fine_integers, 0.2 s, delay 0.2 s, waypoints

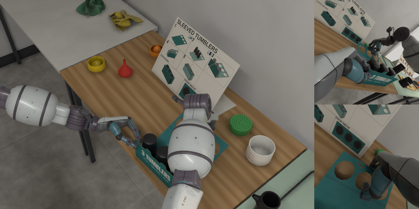R 975 2 58, -20 0 -98, 98 -3 -20, 28, tips 24 25 133, 25 92 136, 9 54 93. L 744 133 80, -1 -95 -31, -100 -1 7, 0, tips 24 -50 153, 34 -64 154, 5 -66 154. Base. Camera 287 -484 1125, 46 50 -73, 73 -68 0
97525,175,5804,-21436,-20866,2110,2771,2402,2471,13315,2482,9173,13552,856,5391,9311,74427,13299,8036,14693,-13879,9873,0,2365,-4952,15276,3441,-6394,15387,469,-6645,15384,0,0,0

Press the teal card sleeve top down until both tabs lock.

93887,202,11639,-22256,-21656,533,2879,2419,2437,13302,2410,9152,13458,858,5394,9235,74377,13266,7588,14787,-13712,9690,0,2402,-8215,13658,2906,-4727,14589,670,-5182,14597,66,29,-2
